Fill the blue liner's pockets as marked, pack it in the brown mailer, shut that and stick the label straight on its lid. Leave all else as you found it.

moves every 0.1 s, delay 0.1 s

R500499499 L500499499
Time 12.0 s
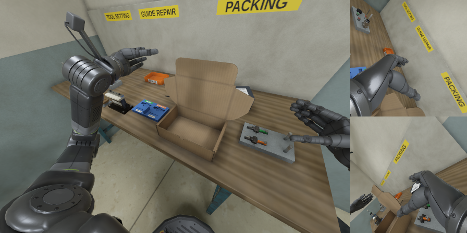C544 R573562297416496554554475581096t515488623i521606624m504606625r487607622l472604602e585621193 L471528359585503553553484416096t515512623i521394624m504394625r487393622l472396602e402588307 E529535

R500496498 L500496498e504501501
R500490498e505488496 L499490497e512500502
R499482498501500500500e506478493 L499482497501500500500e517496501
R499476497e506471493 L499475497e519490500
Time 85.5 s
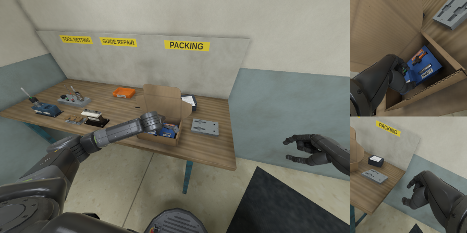C543 R593589295477587544516459590019t515523625i515570626m506544574r490540566l479539560e615591183 L474629354481598511474506404022t516478624i516427625m507455563r490457555l478458551e401594301 E514542

hold
L499500500t501483496i501517496
Lt500494499i500506499
L499500500500499500500t500501500i500499500
Li501499500
Lt500502500i500498500
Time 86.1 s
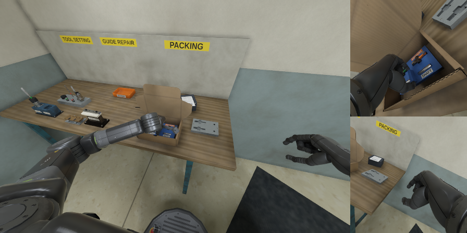C543 R593589295477587544516459590019t515523625i515570626m506544574r490540566l479539560e615591183 L474629354481598512475507403026t516480624i516425625m507455563r490457555l478458551e401594302 E514542

Lt500502500i500498500
Lt500503500i500498500
Lt500502500
Lt500502500i500501500m500501505r500502504l501502503
Li499500500m500500506l501503504
R499499501500501501500 L500497500m500500506r500502507l500501504
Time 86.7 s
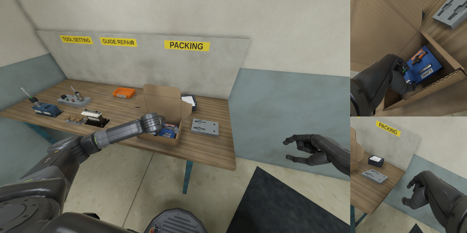C543 R593589295477587544516459590019t515523625i515570626m506544574r490540566l479539560e615591183 L474629354481598512475507403029t515483624i515424625m507456567r490459559l478460553e401594301 E514542

R496500506500503505500 L500489500m500500506r500500504l500501502
R492503512501507511500 L500478500r500500502l500500502e499490507
R488505520502511517500 L499470501m500501504r500500502
R485506525503515522500 L499466501500499498500l500500502
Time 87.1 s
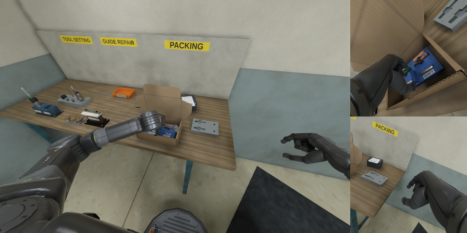C543 R591590299471584546527461588019t515523625i515570626m506544574r490540566l479539560e616594187 L474623354481598512475507403029t515483624i515423625m507456573r490459562l478460556e402590304 E514542

R483507528503517526500 L498465500501496490500r500500502
R481508529503518528500 L497469499501493482500r500500502l500500502
R480508530503518528500 L496476498502490474500
R479507529503518527500 L495483498502488470500l501500501
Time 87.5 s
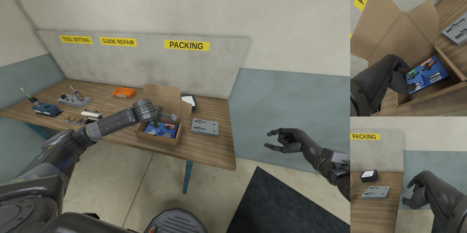C543 R583593311455567559560473576019t515523625i515570626m506544574r490540566l479539560e606611200 L474610354498599512484512402029t515483624i515423625m507456574r490459565l478460558e397589301 E514542

R481506527503517525500 L495487498503487468500r500501501l501500501e474504473
R483506524503515522500 L495488498503487468500
R487505518502511517500 L496489498503487469500
R491503512501508512500 L497489497503487468500
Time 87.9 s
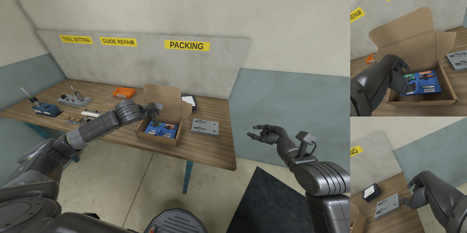C543 R576595324450545574582496557019t515523625i515570626m506544574r490540566l479539560e588626214 L474604353544588520512516402029t516483624i515423625m507456574r490460566l479460559e387591290 E514542

R497501505501504506500 L499489497503487468500
R500500501 L499489497502487469500
L499490497502488471500
R501500500 L500492497502489474500e502521476
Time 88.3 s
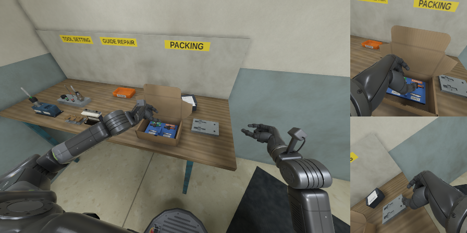C543 R575595325451542576584500554019t515523625i515570626m506544574r490540566l479539560e584628215 L474599353570564531533509406029t516483624i515423625m507456574r490460566l479460559e383597278 E514542

L501494498502491479500e505520481
L501496499501494486500e506516486
L501498500501497493500e504510492
L500499500
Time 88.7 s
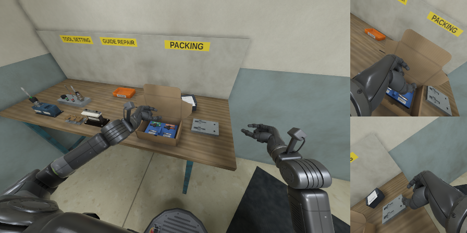C543 R574596325451542576584500554019t515523625i515570626m506544574r490540566l479539560e584628215 L475596352581543540544500410029t516483624i515423625m507456574r490460566l479460559e384604272 E514542

hold
L500499500500500500500
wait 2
R502500500 L502500500
hold
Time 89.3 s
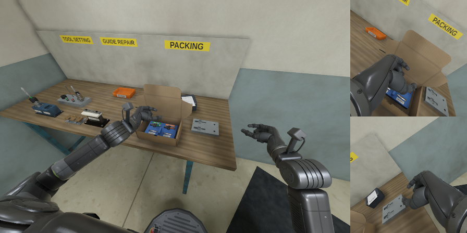C543 R575596325451542576584500554019t515523625i515570626m506544574r490540566l479539560e584628215 L475596352581542541545500411029t516483624i515423625m507456574r490460566l479460559e384604272 E514542

L502500501
hold
hold
hold
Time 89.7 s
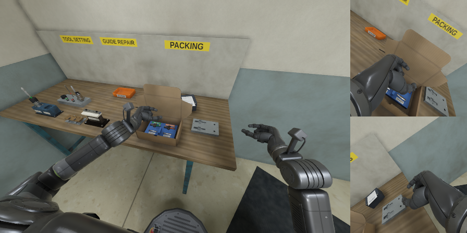C543 R575596325451542576584500554019t515523625i515570626m506544574r490540566l479539560e584628215 L475596352581542541545500411029t516483624i515423625m507456574r490460566l479460559e385604272 E514542

B500503500
B501512500
B502525500
B503537500
B504547500
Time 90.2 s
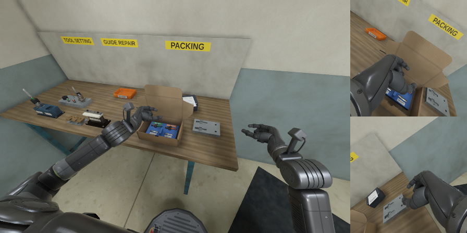C543 R574596325450542576584500554019t515523625i515570626m506544574r490540566l479539560e579628217 L474595353581542541545501411029t516483624i515423625m507456574r490460566l479460559e380604273 E514542

B504555500
B504558501
R502500500 B505559501
B505556500
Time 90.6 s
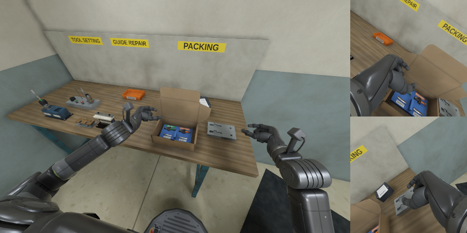C543 R575596325451542576584500554019t515523625i515570626m506544574r490540566l479539560e581628216 L475596352581542541545500411029t516483624i515423625m507456574r490460566l479460559e382604273 E514542

B504549500
L502499500 B503540500
B502528500
B501515500
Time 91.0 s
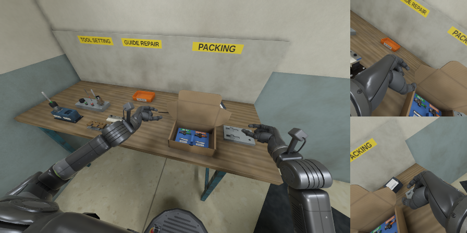C543 R576596325451542576584500554019t515523625i515570626m506544574r490540566l479539560e584628215 L476596352581542541545500411029t516483624i515423625m507456574r490460566l479460559e385604272 E514542

hold
hold
hold
hold
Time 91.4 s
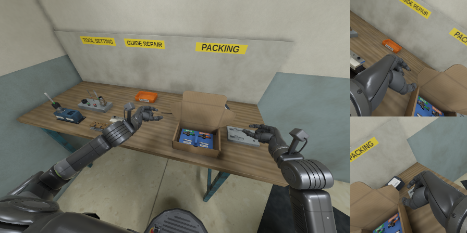C543 R575596325451542576584500554019t515523625i515570626m506544574r490540566l479539560e584628215 L476596352581542541545500411029t516483624i515423625m507456574r490460566l479460559e385604273 E514542

hold
hold
hold
hold
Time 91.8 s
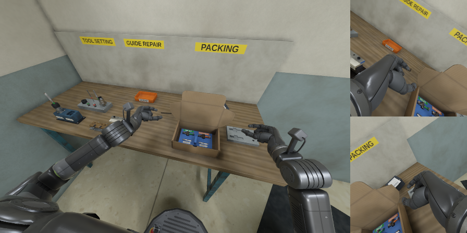C543 R575596325451542576584500554019t515523625i515570626m506544574r490540566l479539560e584628215 L475596352581542541545500411029t516483624i515423625m507456574r490460566l479460559e385604272 E514542

hold
R502502509500498500500t500504499i500497499 L504501509500502500500t499495500i500505500
R502504519500497500500t501508499i501492499m500500499r500500498l500500499 L507504518500503500500
R503507528500495500500t500503500i500497500m500500499r500500499l501500500 L510506527500505500500
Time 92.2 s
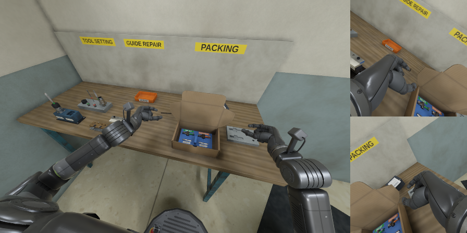C543 R575596328449542575583500556016t515525624i515569625m506544574r490540566l479539560e585627218 L476596355582542539543500410025t515481624i515425625m507456574r490460566l479460559e386605275 E514542

R503508533500494500500t500506499i500494499m500500499r500500499l500500499 L513508531500506500500t500496500i500505500
R502508533500494500500t499498500i499502500m500500501r500500501l500499500 L515508531500506500500t500496500
R498507530500495500500 L517507526500506500500i500504500
R491504521t500496501 L519503514t500499500
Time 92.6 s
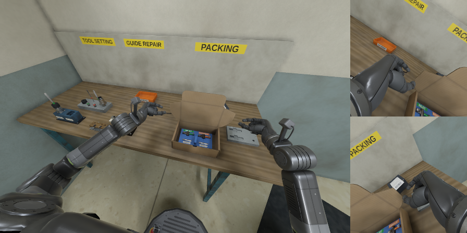C543 R576600340443542571578500562010t515529624i515565625m506543574r490540566l478539559e587625226 L482600366585542533536500407018t515476624i515431625m507456574r490460566l479460559e392605282 E514542

R484501512500499500500 L520500503t501492498i501509498m500500498r500499498l500500499e514505511
R482499505 L518500496500500500500t500499500i500501500m499500500r499500500l500501500e513506507
R484499503 L515499495t501493499i501506499m499500499r500500499l500500499
R491499501 L509499496t500502501i500496501m500500501r500500501l500500501
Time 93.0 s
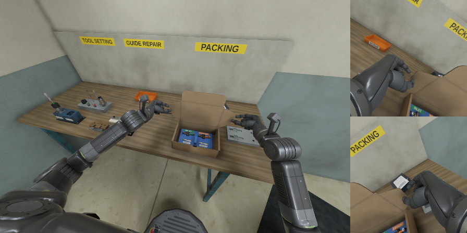C543 R570601345442542570577500564014t515526624i515567625m506543574r490540566l478539559e583626231 L490601367585542530534500406011t515472624i515435625m506457573r490460566l479461559e398607285 E514542

Lm500500501
hold
Li499499500
hold
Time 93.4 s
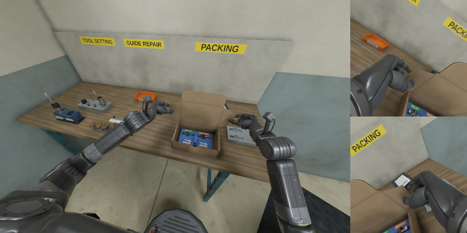C543 R568601346442542570577500564014t515526624i515567625m506543574r490540566l478539559e582626231 L491601367585542531534500406014t515473624i515433625m506457574r490460566l479461560e398608286 E514542

hold
R500499499
L499499499
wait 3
Rt500506500i500496500 Lt500495500i500504500
R500499499
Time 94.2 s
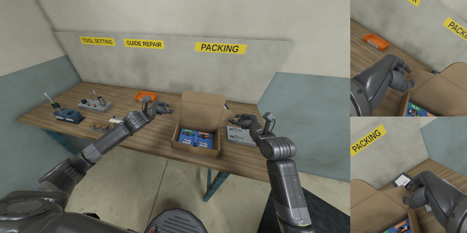C543 R568600346442542570577500564013t515527624i515566625m506543574r490540566l478539559e582626231 L491601367585542531534500406013t515473624i515434625m506457574r490460566l479461560e398608285 E514542

Rt500506500 Lt499495500i500504500
Rt500505500i501496500 Lt500496500i501504500
Rt500504500 Lt500496500i501504500
Rt500504500i501496500 Lt500496500i500504500
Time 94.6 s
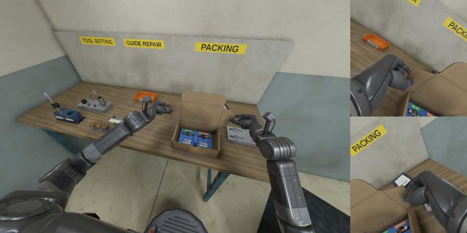C543 R568600346442542570577500564003t515534625i516561625m506543574r490540566l478539559e582626231 L491601367585542531534500406004t515467624i516439625m506457574r490460566l479461560e398608285 E514542

Rt500505500i500496500 Lt500496500i500504500
Rt500505500i500496500 Lt500496500i500505500
Rt500505500i500496500 Lt500496500i501505500
Ri500496500 Lt500496500i501505500
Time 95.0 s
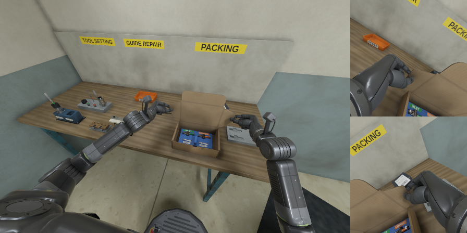C543 R568600346442542570577500564000t515539625i516557626m506543574r490540566l478539559e582626231 L491601367585542531534500406000t515462625i516443626m506457574r490460566l479461560e398608285 E514542

Rt500503499i500498499 Lt500495500i500500499
Rt500507497i501493497m500500498r500501498l501501499 Lt500497498i500505498
Rt501511496i502490496m500500497r500500497l501501497 Lt501493497i501509497m500500497r500500497l500500498
Ri502490496m500500497 Lt501490496i502513496l501500497
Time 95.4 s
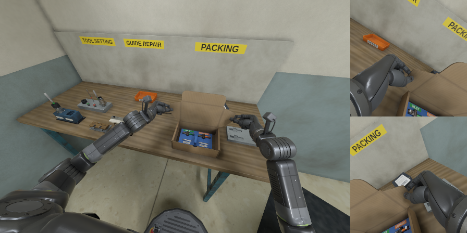C543 R568600346442542570577500564000t515540624i516556625m506544572r490540564l479539557e582626231 L491601367585542530534500406000t515461624i516445625m506456573r490460565l478461559e398608285 E514542

R498500496500502500500t501511496m500500497r500500497l501500497 L500499495500498500500m500500497r500500497
R494500489500505500500m500500497r500500497 L501499487500495500500t501489496m500500497r500500497l501499497
R490501482500507500500i501491497m500500497l500500498 L502500480500493500500m500500497r500500497
R488501479500508500500i501490497m500500497r500500497l500500498 L503501476500492500500m500500497r500500497l500500498
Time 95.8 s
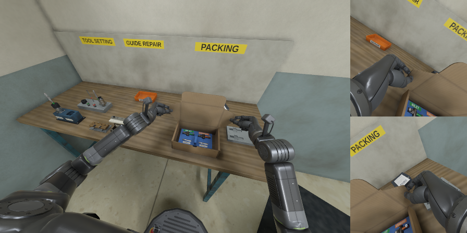C543 R566601342446542573581500559000t515542624i516556625m506544569r490540561l479539555e578629229 L491601363583542535539500408000t514459623i516445625m506456570r490460561l479460555e399611282 E514542

R485501481500509500500e475511488 L505501476500491500500t503492497m500500497r500500497l500500498
R484502485500509500500t503506498i502488496m500500497r500501497l500501498e477508491 L508502478500491500500
R482503487500509500500e482506493 L511503480500492500500t504494498m500500497r500499497l500499498
R481504489500508501500t504503500i502488496m500500497l500501498e486504494 L513504480500492500500
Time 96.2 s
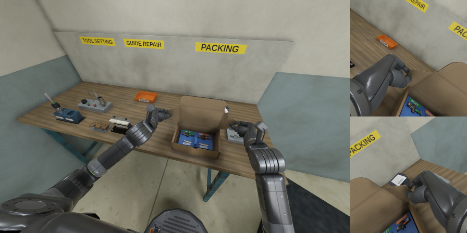C543 R560601335458542580589499546000t515545623i516558626m506544566r490541558l479540552e569632225 L492601354577542547552501415000t514457622i516444626m506456566r490459558l479459553e406618278 E514542

R481505491500508501500t503503499m500500497r500501498e488503496 L514505482499491500500m500500497l500499498
R481506493499509500500e489502498 L515506484499491500500r499499499
R481508494499509500500t502507497m500501498r499501499l500501499e490502500 L516507485499492500500
R481509496499509500500e491502501 L516509487500492500500m500499499r499499499
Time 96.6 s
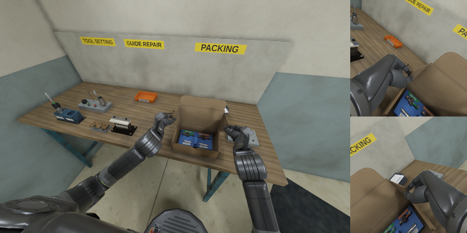C543 R554603332467542585593500536000t516541624i516556625m506544563r490542556l478541551e565633224 L496603349571542556561500421000t516459624i516445625m506456564r490458557l478459551e417625274 E514542

R483513494500507501500e496502498 L514513487500493500500
R487517492500504501500t500509497r500502500e505500491 L509518486499495500500
R492523490499502500500e510500484 L504523487t501489496r500499499
R496526490e509500479 L500526489
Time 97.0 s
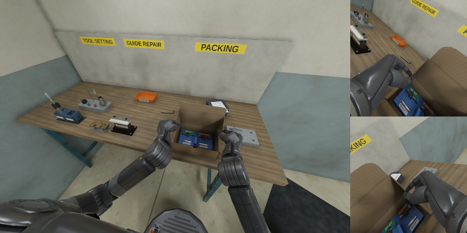C543 R550609329475541587596500528000t516540624i516556625m506545562r490543556l478542551e565634221 L498608343567542562568500427000t517461624i516445625m506455563r490458556l478459551e421629268 E514542

R498526492e506500478 L498527492
R499524495e504500481 L498524495
R500518498 L500517498
L500510500
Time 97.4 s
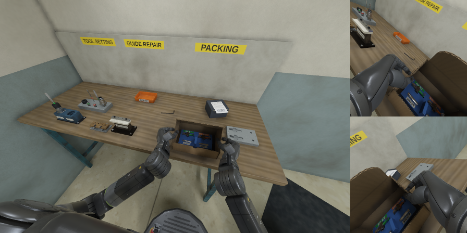C543 R549617326475542587596500528000t516540624i516555625m506545562r490543556l478542551e567634213 L497617340567542562568500426000t516461624i516446625m506455563r490457556l478459551e417629262 E514542

R500504501 Lt500490497
R500502501 L501503501
hold
Lt501494498i501505498
L501501501t501500500i500499500
Lt501501500
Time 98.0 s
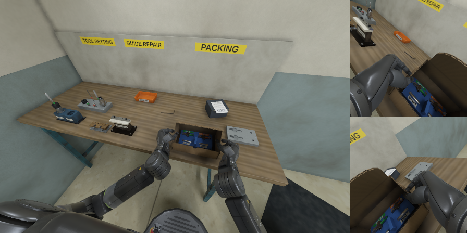C543 R549618325475542587596500528000t516540624i516555625m506545562r490543556l478542551e567634213 L496618340567542561568500426000t516462624i516445625m506455563r490457556l478459551e417629261 E514542

L501501501500500500500t500502500i499498500
Lt500502500i500498500
Lt500503500i499497500
Lt500509500i499489500m500502503r500500503l500500502
Lt500514500i499484500m500502504r500501503l500501503
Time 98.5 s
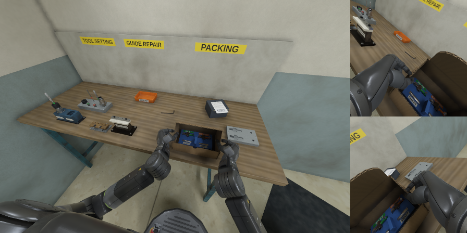C543 R549618325475542587596500528000t516540624i516555625m506545562r490543556l478542551e567634212 L497618340567542561568500426001t516465624i516443625m506455563r490457556l478459551e417629261 E514542

Lt499517500i499482500m500502505r500502507l501503504
Lt499514500i499486500m500500506r500501504l501502505
Li500492500m500500506l500500503
Lm500499505r500500502l500500503
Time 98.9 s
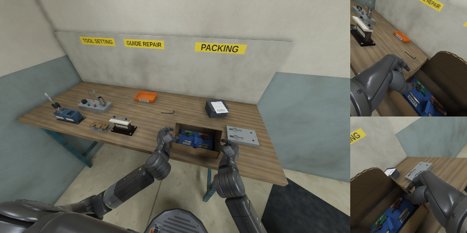C543 R549618325475542587596500528000t516540624i516555625m506545562r490543556l478542551e567634212 L497618340567542561568500426028t515483624i515423625m506457570r490459562l479461556e417629261 E514542

Lt500502500r500500502
Lr500500502
Lr500500502l501500501
hold
L496497498
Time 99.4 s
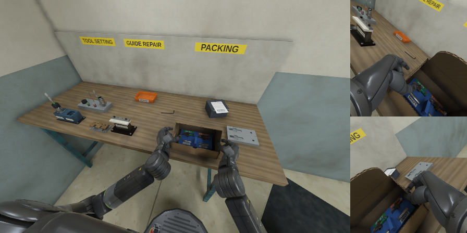C543 R549618325475542587596500528000t516540624i516555625m506545562r490543556l478542551e567634212 L497618340567542561568500426032t515486624i515421625m506456574r490459565l479461559e417629261 E514542

L489494493r500501501e487496497
Rt500511496 L482489490500502502500e479492499
L478483491499504506500e472487505
L478475498499509512500e468480519
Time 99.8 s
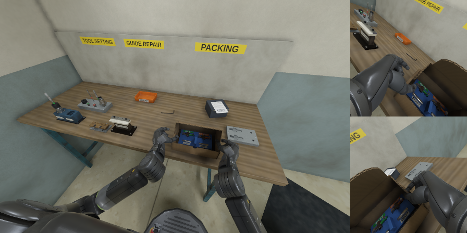C543 R549618325475542587596500528000t516540624i516555625m506545562r490543556l478542551e567634213 L490614336567545559566502425032t515486624i515421625m506456574r490460566l479461559e409626261 E514542

L480466509499514520500e465469539
L483461515499518525500e467459550
L487458515499519527500e473453552
L497456512499519526500e488455555
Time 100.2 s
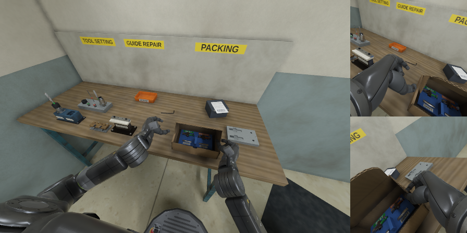C543 R549618325475542587596500528000t516540624i516555625m506545562r490543556l478542551e567634212 L482597341559569542539522410032t515486624i515421625m506456574r490460566l479461559e397611279 E514542

L512453508499519526500
L526453505499519525500
L536454502499518524500
L543463497499516522500
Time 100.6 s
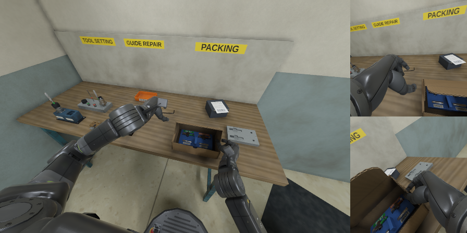C543 R549618325475542587596500528000t516540624i516555625m506545562r490543556l478542551e567634212 L490581341543585530509529405032t515486624i515421625m506456574r490460566l479461559e408595304 E514542

L549476493499514520500
L552490490500512517500
L552502487500510513500e550482519
L548509486500508510500
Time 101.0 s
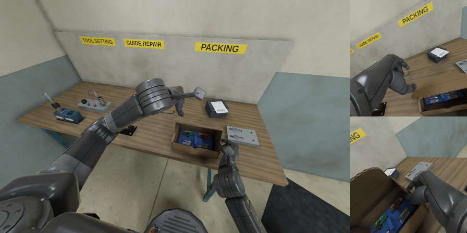C543 R549618325475542587596500528000t516540624i516555625m506545562r490543556l478542551e566634212 L509576337525594524484528405032t515486624i515421625m506456574r490460566l479461559e431584318 E514542

L544513486500507509500
L533517486500506507500
L515521487
L501524487
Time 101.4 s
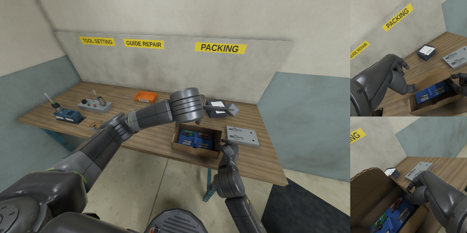C543 R549618325474542587596500528000t516540624i516554625m506545562r490543556l478542551e566634212 L522583331517596523474526407032t515485624i515421625m506456574r490460566l479461559e443584318 E514542

L496525487499500500500
Rt501507498i501495498 L497526490
Rt502504499i501498499m500500502r500499501l501500501 L498529495t499505501
Rt504506499i501496499 L500531502499500501500t499507501e487513493
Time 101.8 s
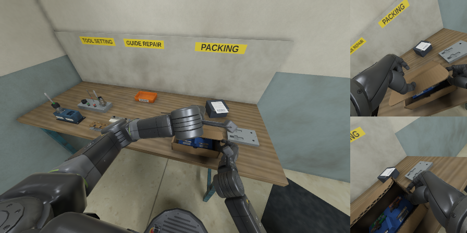C543 R549619325474542587596500528000t512539624i516556625m506545563r490543556l478542551e566634212 L521593327517596522474526407027t515480624i515421625m506456574r490460566l479461559e441591315 E514542

Rt505508498i501494498 L502530509497500501500t499508501e488510494
Rt505511497i501493498 L503526515494500501500t500509501
Rt505512496i501492497m500500499r500500499 L504523519491500502500t500507500
Rt505512496i501491497 L504518520489500503500
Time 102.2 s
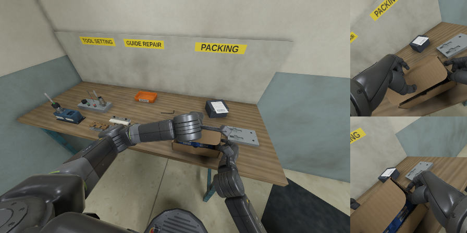C543 R549618325475542587596500528000t514540624i516556625m506545564r490543557l479542552e566634212 L523603331515598514473517405037t515491625i515421625m506457574r490460566l479461559e438593314 E514542

Rt504510497i501491497l500500499 L503513517488500503500t500499500m500500501
Rt504508497i501493497 L502508515488499503500t500495500
Rt503505499i500496499l500500501 L502507513489499503500i500503500
Rt503503499m500499502r500500501 Lt500489500i501508500m500500498r500499498l500500499
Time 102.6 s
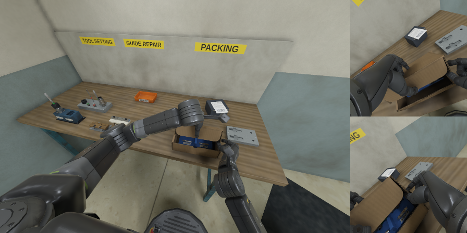C543 R549618325474542587596500528000t515541624i516556625m507545563r490542556l478542551e566634212 L524607337509600497473499404041t515494624i515420625m506457574r490460566l479461559e441592314 E514542

Rt502504499i501495498r500500502l500499502 L499502500501500499500m500500497r500500497l500500498
Rt502503499i501495498m500499503 L497499494507500498500m500500497r500500497l500500497
Rt501503499r500499502l501499501 L496498490510500497500m500500497r500500497
Rl501500501 L496498490510500497500t500494500i501508499m500500497l501499498
